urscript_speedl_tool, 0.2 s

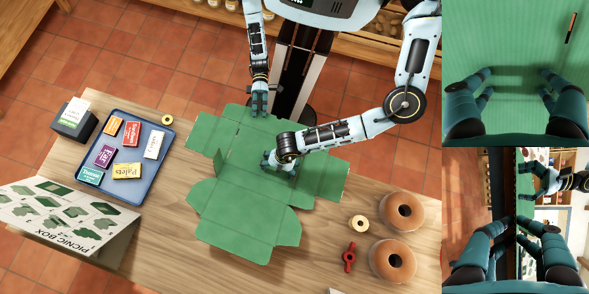R 109 1097 532, -7 6 -100, -2 -100 -6, 0, tips 18 -6 131, 19 8 130, -19 8 131, -19 -6 131. L 166 1084 319, 0 100 0, 94 0 -35, 80, tips 18 49 131, 19 -47 131, -19 -47 131, -19 48 131. Base. Camera 1960, -3 94 35, 100 3 0

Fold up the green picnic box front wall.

speedl(in_tool([0.001, 0.007, 0.004, 0.14, 0.00, 0.04]), a=5) # right
rq_move(254) # right
set_thumb([0.000, 0.000, 0.000]) # right
set_index([0.000, 0.000, 0.000]) # right
set_middle([0.000, 0.000, 0.000]) # right
set_ring([0.000, 0.000, 0.000]) # right
speedl(in_tool([0.000, 0.000, 0.003, 0.00, 0.00, 0.00]), a=5) # left
rq_move(76) # left
set_thumb([0.000, 0.000, 0.000]) # left
set_index([0.000, 0.000, 0.000]) # left
set_middle([0.000, 0.000, 0.000]) # left
set_ring([0.000, 0.000, 0.000]) # left
set_base([0.000, 0.000, 0.00])
